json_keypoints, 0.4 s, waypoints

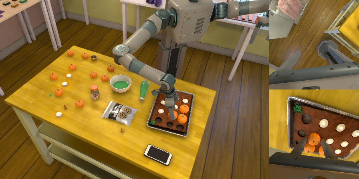R 632 -365 51, 13 22 -97, -87 50 0, 66. L 429 324 323, 0 0 -100, 0 -100 0, 128. Base. Camera 1334 -868 1075, -67 24 -71, 32 95 2
{"right": {"points": [617.1, -391.9, 167.2, 669.6, -386.5, 51.2, 595.1, -343.8, 51.3]}, "left": {"points": [429.5, 324.3, 443.1, 429.2, 250.4, 323.1, 429.2, 398.4, 323.2]}, "base": [0.0, 0.0, 0.000]}

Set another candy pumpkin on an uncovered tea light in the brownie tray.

{"right": {"points": [604.1, -448.2, 216.5, 657.8, -447.3, 100.0, 579.0, -402.1, 99.4]}, "left": {"points": [429.3, 324.3, 443.2, 429.1, 250.4, 323.1, 429.1, 398.4, 323.3]}, "base": [-0.1, 0.1, 0.000]}
